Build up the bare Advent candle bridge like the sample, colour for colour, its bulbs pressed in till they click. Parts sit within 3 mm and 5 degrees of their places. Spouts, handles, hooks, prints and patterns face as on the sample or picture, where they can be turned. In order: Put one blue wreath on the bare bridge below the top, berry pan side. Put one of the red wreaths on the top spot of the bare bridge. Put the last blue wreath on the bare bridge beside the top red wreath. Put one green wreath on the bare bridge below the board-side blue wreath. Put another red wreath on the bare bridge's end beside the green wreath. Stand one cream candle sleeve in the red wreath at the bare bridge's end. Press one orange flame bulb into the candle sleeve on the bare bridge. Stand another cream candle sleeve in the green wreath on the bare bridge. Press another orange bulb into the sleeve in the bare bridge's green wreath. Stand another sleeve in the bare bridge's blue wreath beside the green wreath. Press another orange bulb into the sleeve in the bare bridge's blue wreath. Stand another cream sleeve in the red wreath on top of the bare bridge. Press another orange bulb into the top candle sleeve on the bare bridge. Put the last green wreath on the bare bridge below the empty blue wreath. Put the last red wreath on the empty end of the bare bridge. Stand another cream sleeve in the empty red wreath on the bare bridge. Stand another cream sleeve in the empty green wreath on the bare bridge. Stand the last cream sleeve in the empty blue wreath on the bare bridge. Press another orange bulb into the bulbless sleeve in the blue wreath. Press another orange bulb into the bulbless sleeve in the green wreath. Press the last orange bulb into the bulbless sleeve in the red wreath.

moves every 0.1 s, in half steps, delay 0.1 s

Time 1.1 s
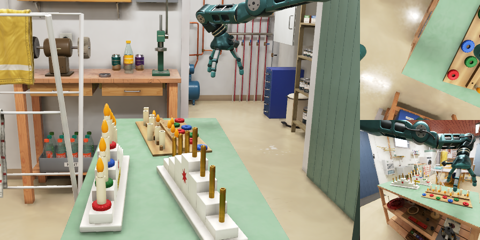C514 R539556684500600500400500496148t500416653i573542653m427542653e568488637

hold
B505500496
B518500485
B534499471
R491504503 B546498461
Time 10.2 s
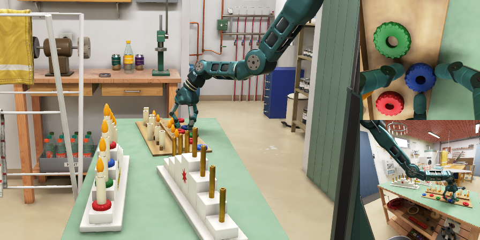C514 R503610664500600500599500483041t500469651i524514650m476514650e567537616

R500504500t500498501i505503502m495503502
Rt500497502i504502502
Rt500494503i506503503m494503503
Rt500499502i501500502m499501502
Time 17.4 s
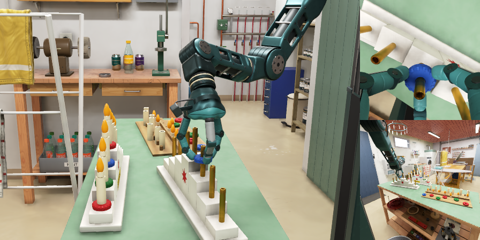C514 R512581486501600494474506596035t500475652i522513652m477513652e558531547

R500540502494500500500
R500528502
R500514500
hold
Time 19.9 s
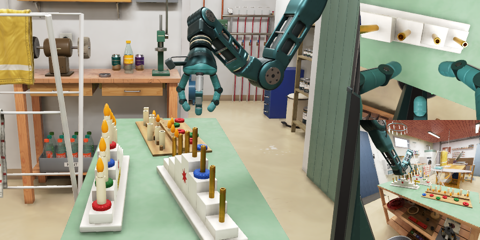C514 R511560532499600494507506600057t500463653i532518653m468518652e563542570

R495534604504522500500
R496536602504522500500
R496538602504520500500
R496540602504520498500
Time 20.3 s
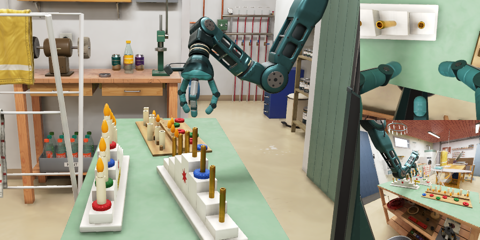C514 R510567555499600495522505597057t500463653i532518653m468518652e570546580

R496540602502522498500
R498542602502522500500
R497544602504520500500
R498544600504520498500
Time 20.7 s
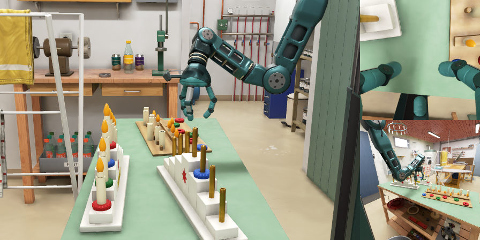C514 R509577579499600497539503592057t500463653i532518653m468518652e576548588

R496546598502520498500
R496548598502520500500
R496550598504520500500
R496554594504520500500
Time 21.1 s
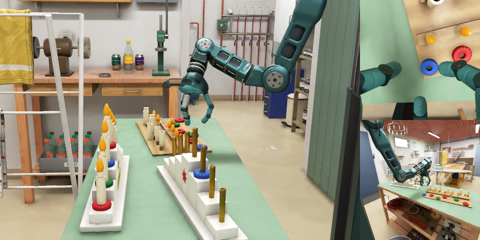C514 R508586598500600498551502586057t500463653i532518653m468518652e577548592

R496560584502516500500
R498566568502514500500
R499564542
R500554518502504500500
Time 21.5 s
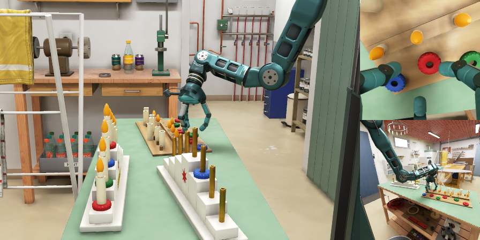C514 R508601617500600499562501579057t500463653i532518653m468518652e576547599

R500530504
hold
hold
hold
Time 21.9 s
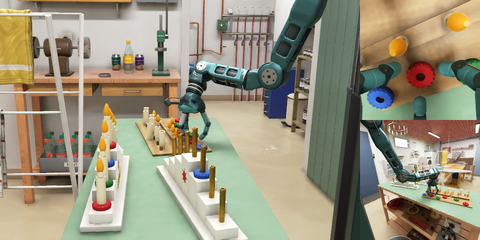C514 R508606618500600500563500578057t500463653i532518653m468518652e576547599

R500510500t500504500i497499500m502499500
R502520500t500506500i496497500m504498500
R502522500t500506500
R500516500t500506500i496497500m504498500
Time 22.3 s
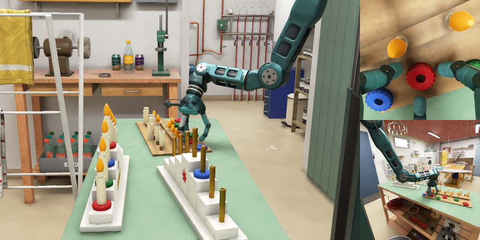C514 R508608618500600500563500578052t500467653i530517653m470517652e576547599

R500508500t500506500i496497500m504498500
Rt500506500i496498500m504498500
Rt500506500i496498500m504498500
Rt500506500i496498500m504498500
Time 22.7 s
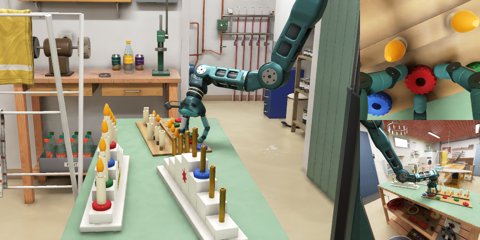C514 R508609618499600500562501578041t500473653i525515652m474515652e576546599

R502508502t500501499i499500500m501499500
Rt500506497i493496497m507496497
Rt500512495i486492494m514492494
R502504500t500517493i481489491m519489491
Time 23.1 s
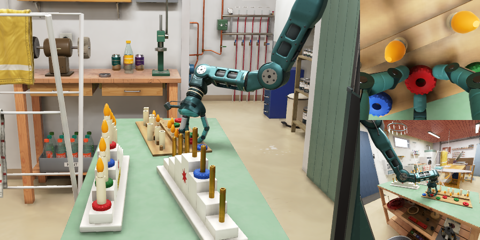C514 R508610618499600500562501578036t500475652i524514652m476514652e575546599

R502482496
R500458488
R499434466500496500500t500515494
R501424440500494500500
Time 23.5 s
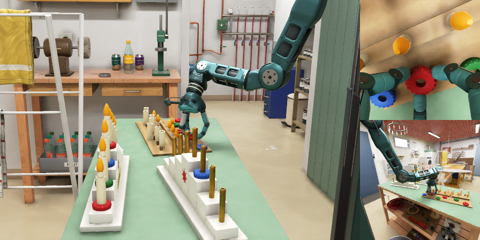C514 R508602615500600500562500579034t500477652i523513652m477514652e577547597

R502428424500494500500
R500436416500492498500
R498442410500492498500
R498446408500492500500
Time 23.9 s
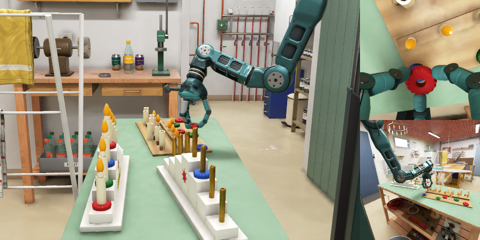C514 R508587598500600501557500582034t500477652i523513652m477514652e578548591

R498450406498492500500
R498454404498492500500
R498458402498492500500
R500460402500492500500
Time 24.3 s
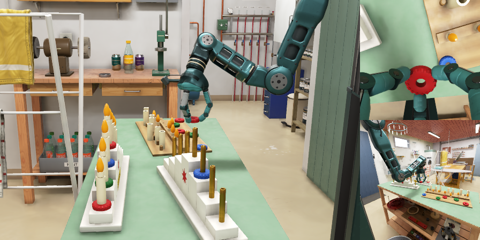C514 R508579580500600500553500585034t500477652i523513652m477514652e577548587

R500460400500490500500
R498462400498490500500
R498464400498492500500
R498466400498492500500
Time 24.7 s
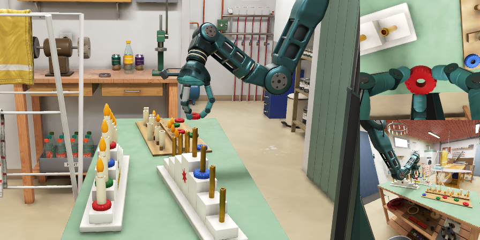C514 R507570559500600500547500588034t500477652i523513652m477514652e573547581

R498466398498490500500
R500470398500490500500
R501472396500492500500
R499472396498492500500
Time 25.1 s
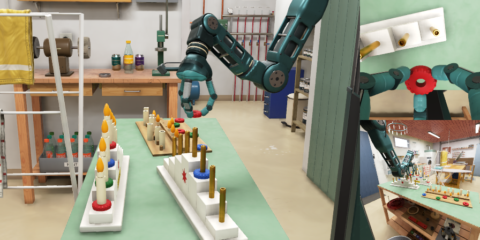C514 R507563534500600501541499591034t500477652i523513652m477514652e565543569

R499474396498490500500
R501478396500490500500
R500484398500492500500
R498490404498492500500
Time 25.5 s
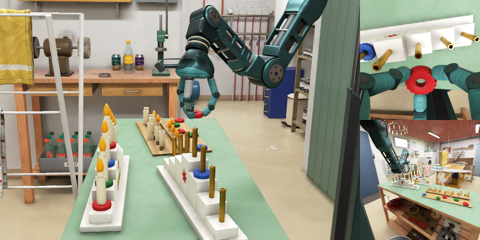C514 R507558515500600501535499594034t500477652i523513652m477514652e561538560

R500502426498494500500
R501510454498496500500
R500508480
hold
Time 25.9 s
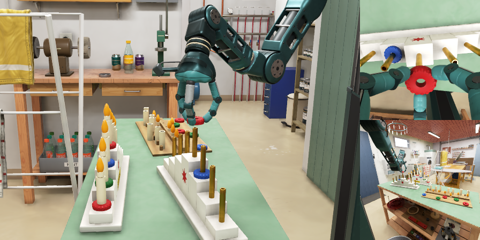C514 R507559500501600500531499595034t500477652i523513652m477514652e559533551

hold
hold
R500506500498500502500i482491492
R500512500i482491492
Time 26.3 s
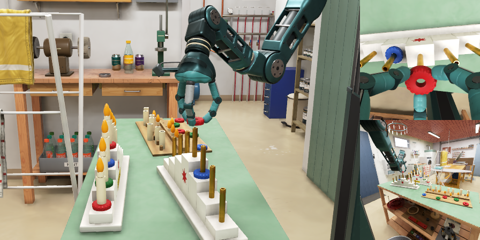C514 R507559500500600500531500595034t500477652i523513652m477514652e559534551

R500518500i482491492
R500522502i482491492
R500526502i482491492
R500532500500500502500i482491492
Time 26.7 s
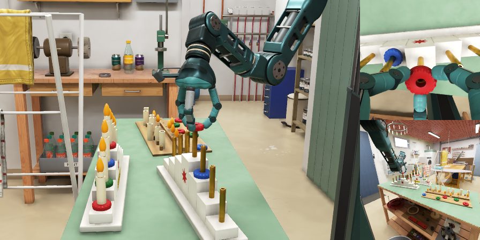C514 R507563500500600499531501595034t500477652i523513652m477514652e560535552

R500544500i482491492
R500550500i482491492
R500552500t500514494i482491492
R500550500i482491492
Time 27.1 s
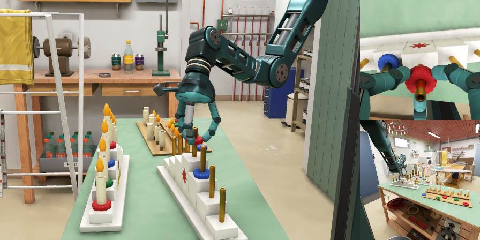C514 R507574500499600499531501595034t500477652i523513652m477514652e564538555

R502542500i482491492
R500530500i482491492
R500516500i482491492
Ri482492492
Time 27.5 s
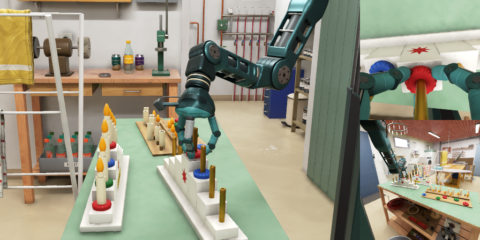C514 R507581500499600499531501595034t500477652i523513652m477514652e565539555

Ri481492492
Ri481492492
Rt500511496i486494494m514492494
Rt500504498i495498498m505497498
R500498502t500499500i501500500m499500500
R500476504t500499500
R496450508t500498500i501501500m499501500
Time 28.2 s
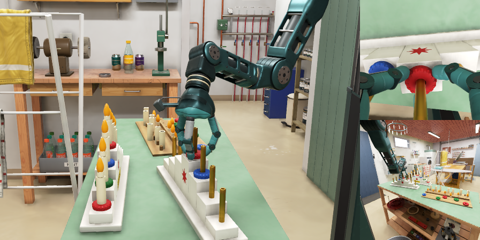C514 R507580501499600499531501595038t500475652i524514652m475514652e565539556

R483428522t500498500i502501500m498501500
R473420541500502498500t500494500i505503500m495503500
R464434563500506498500t500490500i508504500m493504500
R460458583500508498500i506503500m495503500
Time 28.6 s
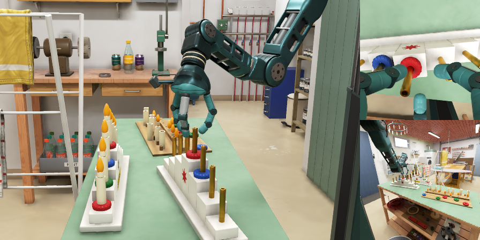C514 R503565507499600499532501595046t500470653i527516652m472516652e561537556

R462484599502508500500
R467504605502508500500
R477520607502508500500
R485528606500506498500
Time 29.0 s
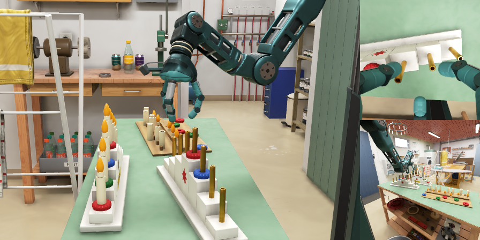C514 R496563528499600499538501592057t500464653i532518652m468518652e557537564

R495538606500506498500
R503542604502508500500
R514546602502508500500
R520546601502506500500
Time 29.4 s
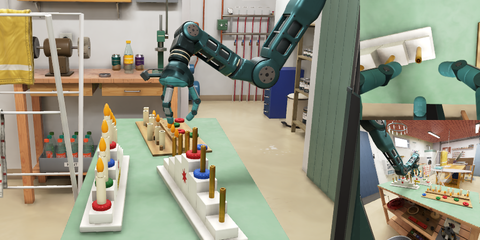C514 R495571550499600499543501590057t500464653i532518652m468518652e561541575

R524550599500506500500
R528552595500506500500
R534554593502506500500
R538554591502506500500
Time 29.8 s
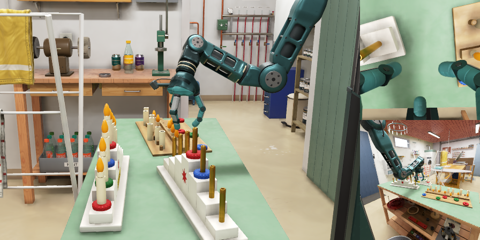C514 R502583573499600499547501588057t500464653i532518652m468518652e573547585

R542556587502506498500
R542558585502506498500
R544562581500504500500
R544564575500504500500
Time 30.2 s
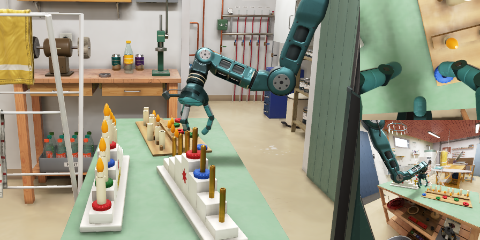C514 R511596592500600499551501586057t500464653i532518652m468518652e582550589

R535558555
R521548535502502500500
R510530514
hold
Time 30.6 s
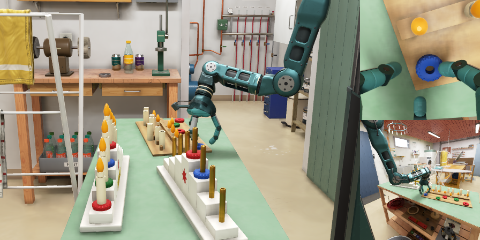C514 R516606600500600500552500585057t500464653i532518652m468518652e586551590

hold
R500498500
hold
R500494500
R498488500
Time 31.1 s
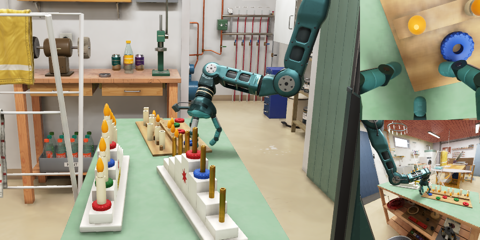C514 R516606600500600500552500585057t500464653i532518652m468518652e586551590

R498486500
R500486500
hold
hold
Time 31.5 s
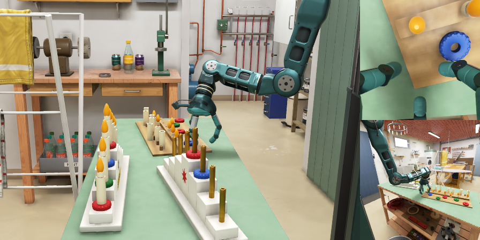C514 R516603600500600500552500585057t500464653i532518652m468518652e586551590

R500500500
hold
R500498500
R500490500e500490500
R500478500e500478500
R500472500e500470500
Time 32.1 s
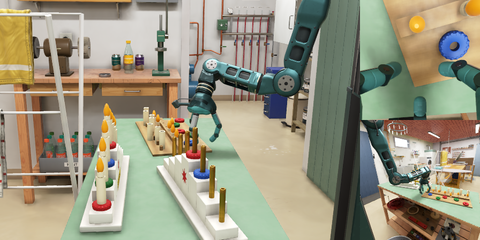C514 R516602600500600500552500585057t500464653i532518652m468518652e586550590

R500478500e500476500
hold
hold
hold
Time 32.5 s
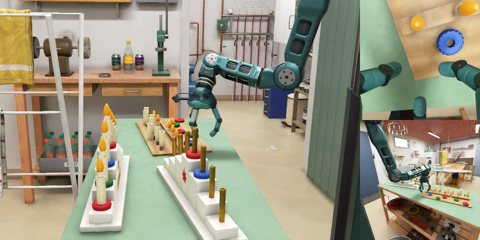C514 R516598600500600500552500585057t500464653i532518652m468518652e586545590

hold
R498488504500498500500
R494478508500494500500
R486480516500486500500
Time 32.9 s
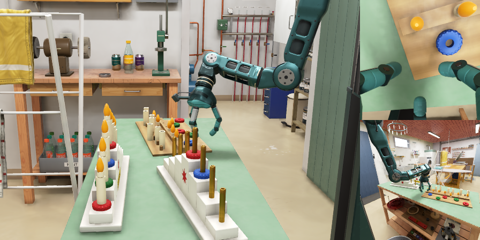C514 R516596601500600500551500586057t500464653i532518652m468518652e586545590

R479494524500478500500
R475510531500472500500
R473524533500470498500
R473532533500470498500
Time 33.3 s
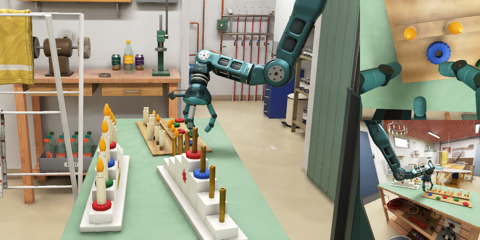C514 R511596606500600500536500593057t500464653i532518652m468518652e579543594

R473538531500472500500
R479538524500478502500
R488534516500484500500
R494520508
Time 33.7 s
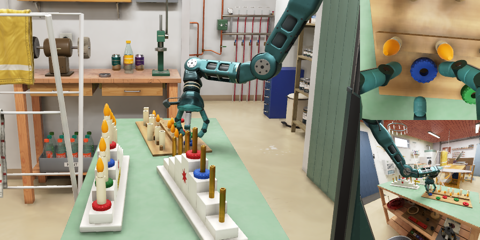C514 R506604612500600500518500598057t500464653i532518652m468518652e569539600

hold
hold
hold
R502512500t500503500i498499500m502499500
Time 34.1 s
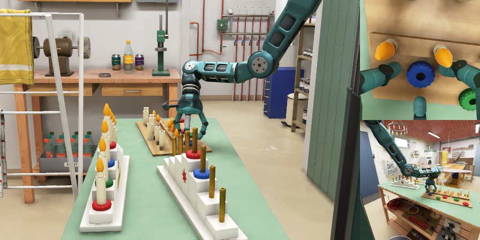C514 R506606612500600500516500599057t500464653i532518652m468518652e567537601

R502522502t500505500i496498500m504498500
R500522502t500505500
R500516502t500505500i496498500m503498500
R500510500t500505500i497498500m503498500
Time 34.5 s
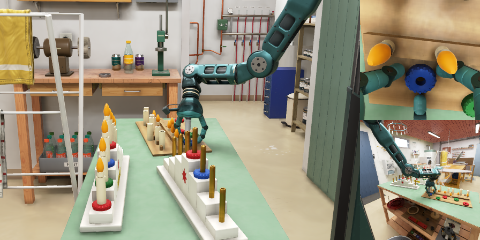C514 R506610613501600500516500599048t500469652i528516652m471517652e566537601

Rt500505500i497498500m503498500
Rt500505500i497498501m503498501
Rt500505500i497498501m503498501
Rt500506499i496498500m504498500
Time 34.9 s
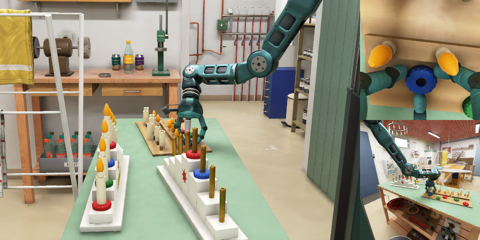C514 R506610612500600499516501599041t500473653i525514652m474515652e566537601

Rt500505500i499499500m500500501
Rt500503499i496497499m504497499
R502504500t500509496i488493495m512493495
R502484498500506500500t500514493i481489491m519489491
R502456492500514500500t500515493i480489490m520489490
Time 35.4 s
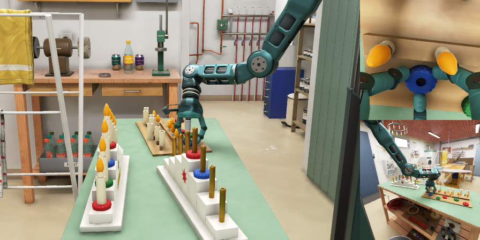C514 R506609612500600500517500599036t500476652i523513652m476514652e566537601

R507426474500522500500t500514494m519489491
R515412450500528500500
R520416430500530500500
R518424418500528500500
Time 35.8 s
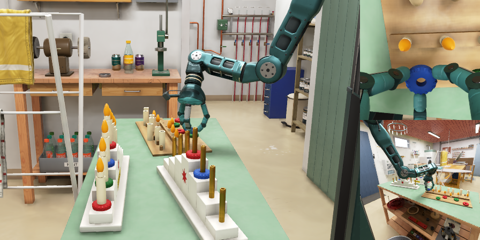C514 R508594606500600500533500594035t500477652i523513652m476514652e573541596

R514434410500524500500
R512442406500520498500
R510450404498518498500
R508452400498516500500
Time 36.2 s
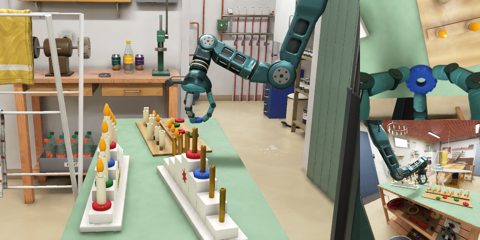C514 R511579584500600501550499587035t500477652i523513652m476514652e581544587

R505458396498514500500
R501462394500514500500
R497464396500512500500
R493468394498510500500
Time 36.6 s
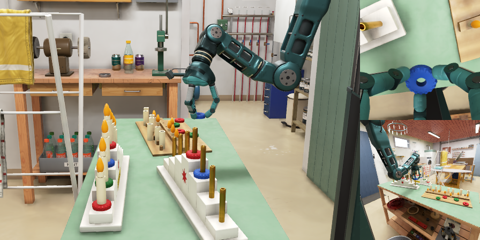C514 R512570562500600501558499581035t500477652i523513652m476514652e579544581

R489472394498510500500
R485476394498510500500
R483478394500508500500
R479482393500506500500
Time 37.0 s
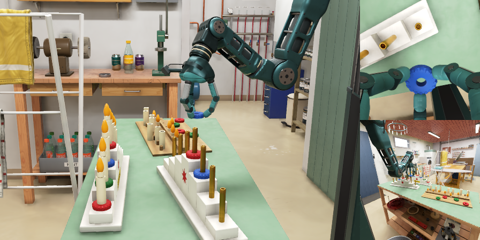C514 R509566542500600500563500577035t500477652i523513652m476514652e575542575

R475488393
R474496401498502502500
R480508425498502502500m519490491
R485516454m519491491
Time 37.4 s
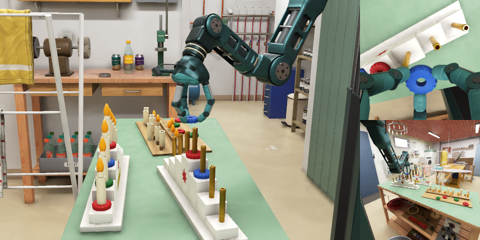C514 R504564520500600501565499576035t500477652i523513652m476514652e567537563

R493512478m519491491
Rm519491491
Rm519491491
Rm519491492
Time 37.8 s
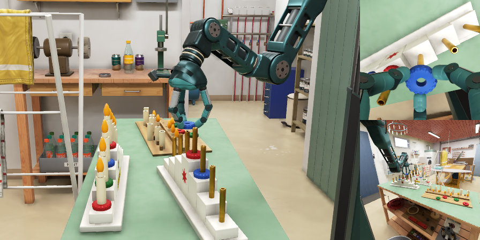C514 R503566516500600500566500576035t500477652i523513652m476514652e565535560

Rm519491492
R500506500m519491491
R502512500502500500500i480490490m519491491
R502516500i480490490m519491491
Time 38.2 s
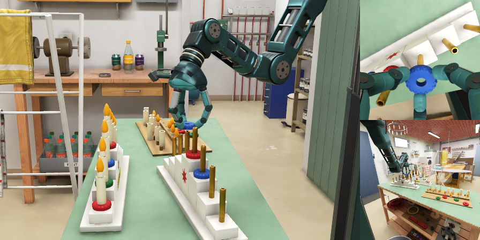C514 R503567516500600501566500576035t500477652i523513652m476514652e566536560

R500518500i480490490m519491491
R500526500502500502500i480490491m519491492
R500534500504500502500i480490491m519491492
R502542498506500502500i480490490m519491491
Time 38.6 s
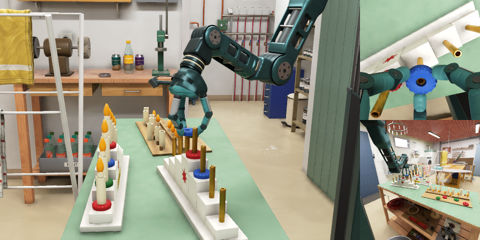C514 R503572516499600502566499576035t500477652i523513652m476514652e567536561

R500550498508500502500i480490490m519491491
R500552498508500502500i480490490m519491491
R500550500506500502500i480490491m519491492
R502540500504500502500i480490491m519491492
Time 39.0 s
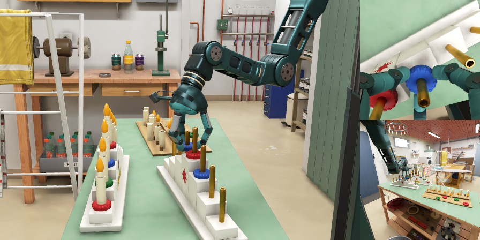C514 R503582515498600507566496575035t500477652i523513652m476514652e569537561

R500528500i480490490m519491491
R500514500i480490490m519491491
Ri480490490m519491491
Ri480490490m519491491
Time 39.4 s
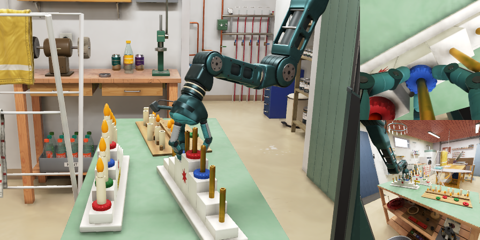C514 R503587515497600509566495575035t500477652i523513652m476514652e570538561

R500500500i480490491m519491492
Rt500510496i485492493m515493494
Rt500503499i495497498m505498498
R500498500t500499500i501500500m499500500
R500476500t500499500
R500448502t500499500i501501500m499501500
